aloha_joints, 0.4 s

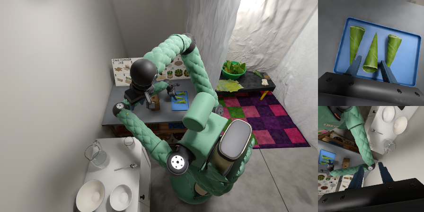R joints 149 3 -68 89 -49 104 -68, 296 243 1462, 33 8 -94, 14 98 14, 42. L joints 100 -1 -98 101 116 -63 132, 484 -352 851, -34 -25 -91, -60 80 0, 53. Torso joints 489. Base. Camera -64 474 1952, 44 -45 -78, -78 -62 -8
[1.739, -0.025, -1.708, 1.759, 2.033, -1.094, 2.295, 0.48, 2.600, 0.049, -1.195, 1.559, -0.861, 1.814, -1.195, 0.38, 0.489, 0.000, 0.000, 0.000]

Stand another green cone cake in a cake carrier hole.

[1.733, -0.027, -1.714, 1.759, 2.026, -1.088, 2.299, 0.37, 2.600, 0.048, -1.195, 1.560, -0.861, 1.814, -1.195, 0.38, 0.489, 0.000, 0.000, 0.000]
